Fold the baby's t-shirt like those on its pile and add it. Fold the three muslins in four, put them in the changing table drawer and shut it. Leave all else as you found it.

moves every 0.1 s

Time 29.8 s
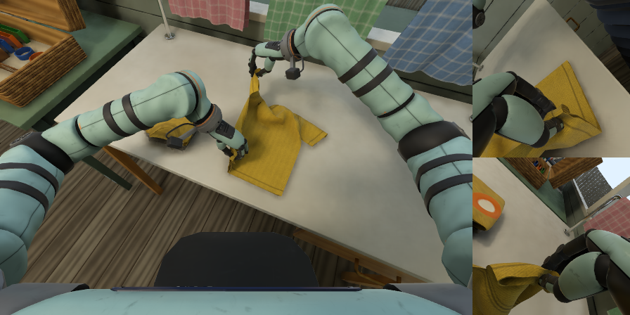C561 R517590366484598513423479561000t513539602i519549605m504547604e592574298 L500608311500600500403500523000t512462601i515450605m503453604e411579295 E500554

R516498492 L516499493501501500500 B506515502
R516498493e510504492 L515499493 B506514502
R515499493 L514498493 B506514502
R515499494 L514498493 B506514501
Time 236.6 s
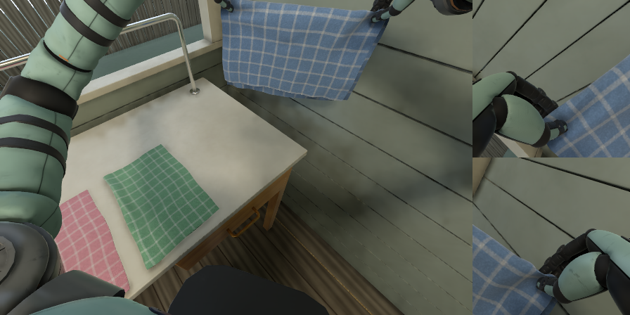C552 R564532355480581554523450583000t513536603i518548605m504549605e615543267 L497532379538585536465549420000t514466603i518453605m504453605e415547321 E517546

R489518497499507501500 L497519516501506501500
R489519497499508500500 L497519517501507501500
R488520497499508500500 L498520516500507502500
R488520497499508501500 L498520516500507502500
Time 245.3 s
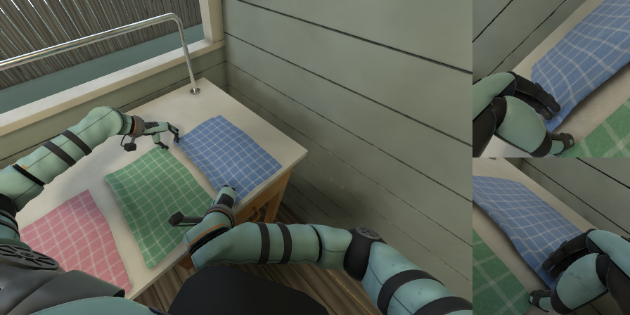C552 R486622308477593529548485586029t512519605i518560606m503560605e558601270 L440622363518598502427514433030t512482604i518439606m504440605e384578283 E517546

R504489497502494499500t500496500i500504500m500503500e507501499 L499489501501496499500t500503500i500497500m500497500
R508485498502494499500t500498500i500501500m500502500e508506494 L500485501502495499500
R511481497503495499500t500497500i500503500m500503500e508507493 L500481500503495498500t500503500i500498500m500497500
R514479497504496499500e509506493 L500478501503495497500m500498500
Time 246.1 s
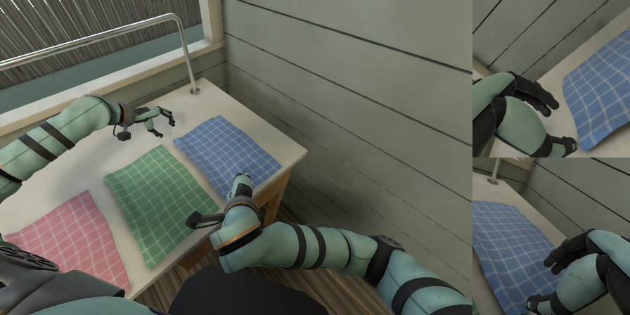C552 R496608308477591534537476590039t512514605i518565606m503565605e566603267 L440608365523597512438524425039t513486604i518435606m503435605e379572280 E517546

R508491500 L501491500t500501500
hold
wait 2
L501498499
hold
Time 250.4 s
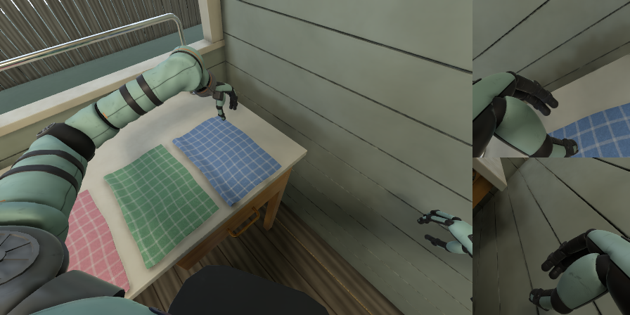C552 R613623287495590542488457590024t513521604i518558606m503558605e632543197 L492596370511599493448500414043t513488604i518433606m503433605e412570316 E517546

hold
hold
R498498499 L498499499
hold
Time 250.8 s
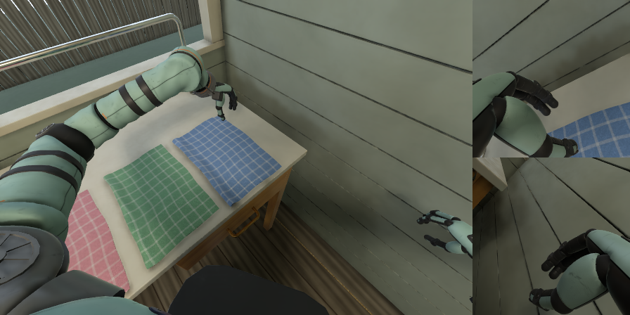C552 R613623287495590542488457590024t513521604i518558606m503558605e632543197 L491596370512599493448500414043t513488604i518433606m503433605e412570316 E517546

R498498500 L498499500
hold
L499499499
hold
B499500502
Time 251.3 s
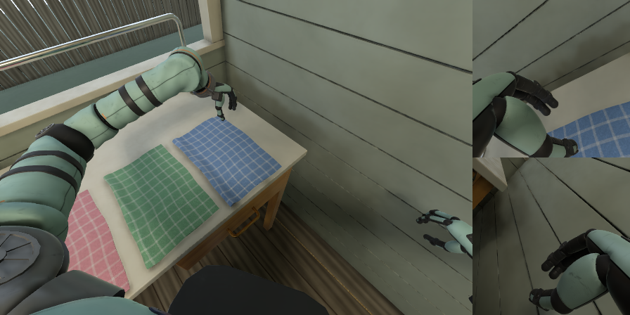C552 R612623288495590542488457590024t513521604i518558606m503558605e632543197 L491596370512599493448500414043t513488604i518433606m503433605e412570315 E517546

B497500508
B493499517
B488499527
B484499536
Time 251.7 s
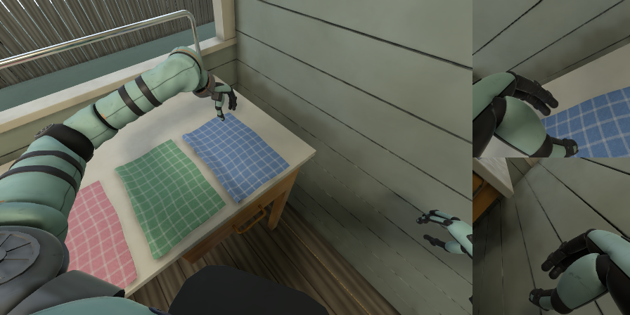C553 R612623287494590542488457590024t513521604i518558606m503558605e631542197 L491596369511599493448500414043t513488604i518433606m503433605e411570314 E517546

B481498545
B478497553
B475497560
B473497565
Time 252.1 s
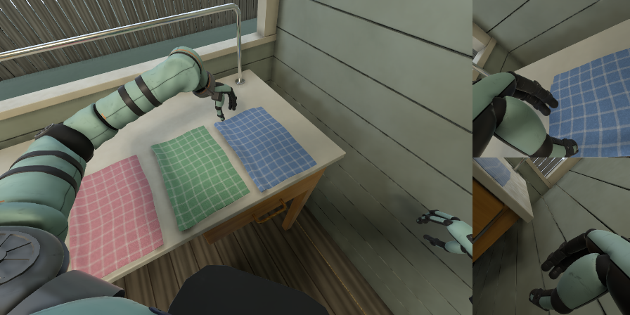C552 R612623287495590542488457590024t513521604i518558606m503558605e632543195 L491596369512599493448500414043t513488604i518433606m503433605e415570319 E517546

B470496571
B469496575
B468496578
B467496579
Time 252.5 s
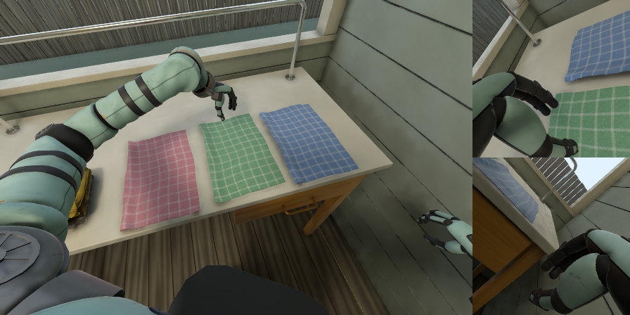C552 R612623287495590542488457590024t513521604i518558606m503558605e632543197 L491596369512599493448500414043t513488604i518433606m503433605e412570315 E517546

B467496579
B467496578
B468495576
B469496574
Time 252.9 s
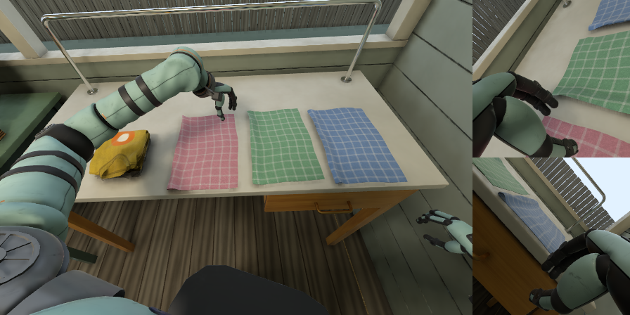C552 R613623288495590542488457590024t513521604i518558606m503558605e632543195 L491596370512599493448500414043t513488604i518433606m503433605e415570319 E517546

B471496569
B473497563
B476497556
B480498549
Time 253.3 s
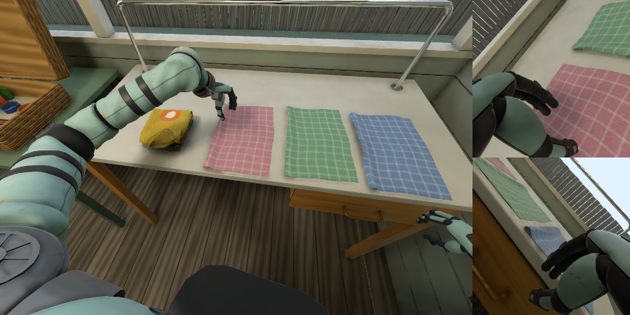C552 R613623288495590542488457590024t513521604i518558606m503558605e632543196 L491596370512599493448500414043t513488604i518433606m503433605e414570319 E517546

B483498542
B486499533
B490499523
B495499513
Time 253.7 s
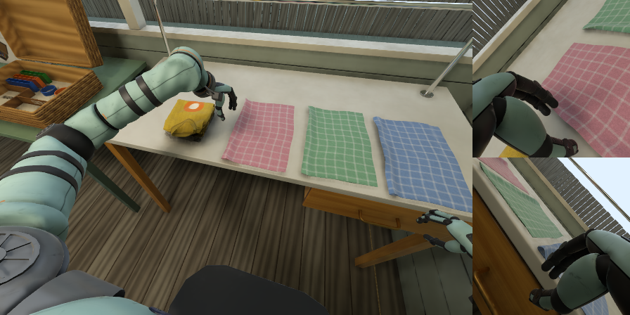C552 R613623288495590542488457590024t513521604i518558606m503558605e632543198 L491596370512599493448500414043t513488604i518433606m503433605e413570317 E517546

hold
hold
hold
hold
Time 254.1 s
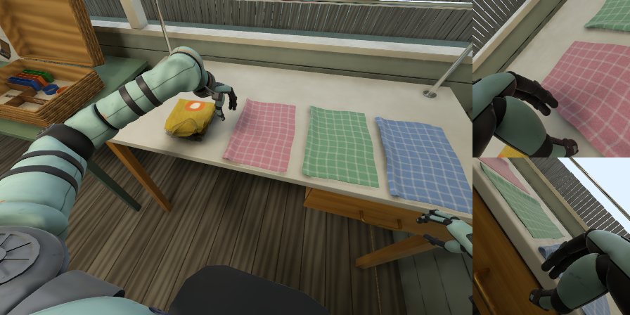C552 R612623288494590542488457590024t513521604i518558606m503558605e632543197 L491596370511599493448500414043t513488604i518433606m503433605e412570315 E517546

hold
E496500
E476500
E445500
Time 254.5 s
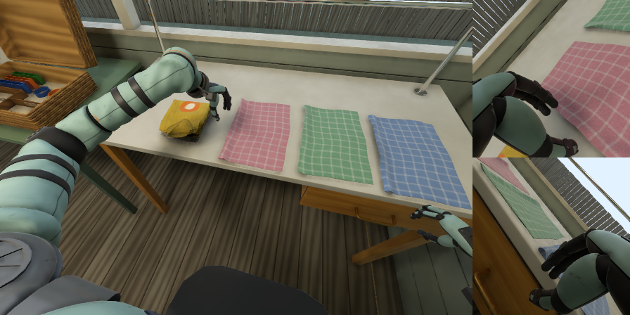C553 R609623293492590542483457589024t513521604i518558606m503558605e633543205 L484596369512599494453500412043t513488604i518433606m503433605e407570311 E514546

E414500
E396500
E396500
E417500
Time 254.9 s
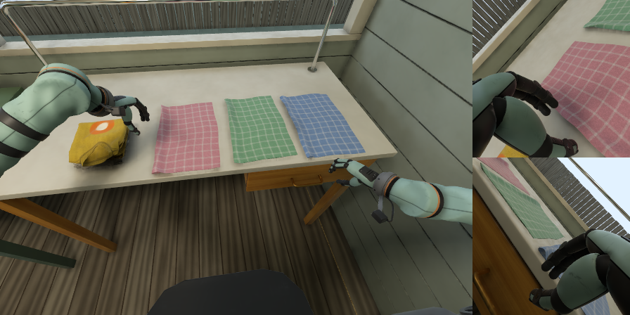C553 R574623332476590535448457574024t513521604i518558606m503558605e633543261 L429596350513599499493500400043t513488604i518433606m503433605e383570265 E490546

hold
hold
hold
hold
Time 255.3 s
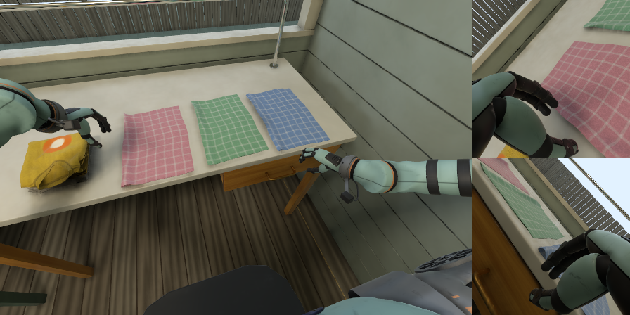C552 R562623340472590532440457568024t513521604i518558606m503558605e628543276 L416596340513599501505500400043t513488604i518433606m503433605e380570251 E483546

hold
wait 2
R499503499
R498509500501500501500t500499500m500501500
R497514500502500502500
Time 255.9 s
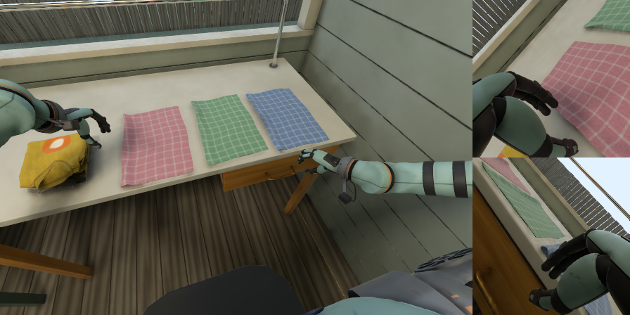C552 R561625341471590533440457567024t513521604i518558606m503558605e629546277 L415596340514599501505500400043t513488604i518433606m503433605e380570251 E483546

R496517501503500502500i500501500
R495520502503499502500
R494522502502499502500t500499500m500501500
R494522503502500502500
